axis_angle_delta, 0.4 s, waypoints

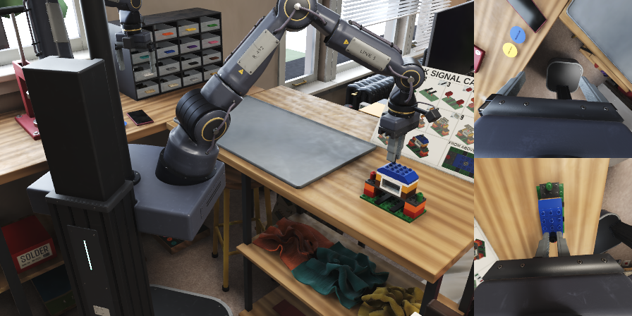R 215 -678 149, 0 0 -100, -82 57 0, 14. L 433 185 269, 0 0 -100, 0 -100 0, 110. Base. Camera -863 -585 700, 84 27 -48, 29 -96 -3

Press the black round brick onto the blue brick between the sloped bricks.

right position: -0.6 -1.1 -0.5; rotation: -1.00 0.02 -0.05 0.2; gripper: 0.0
left position: 0.0 0.0 0.0
base: 0.0 0.0 0.0
